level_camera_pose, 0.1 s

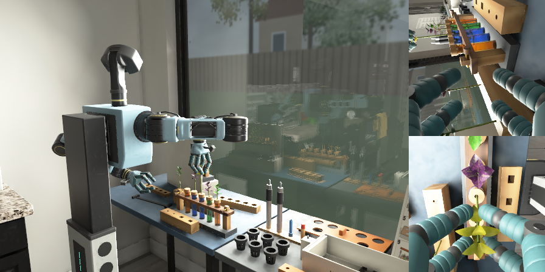R -24 418 1429, 2 100 -2, -71 0 -71, 4, tips 19 -11 130, 19 9 130, -19 12 130, -19 -11 130. L -286 542 1598, 86 25 -44, -18 97 19, 30, tips 19 23 131, 19 -23 131, -19 -23 131, -19 23 131. Base. Camera 673, 0 18 98, 100 2 0
R494605607502600498429500429004t500500500i500500500m500500500r500500500 L429636650586525456482597519030t500500500i500500500m500500500r500500500 B500500500

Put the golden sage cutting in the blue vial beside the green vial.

R494618607503600498429501429000t499505498i501491496m501489496r501512494 Lt500500499m500499500
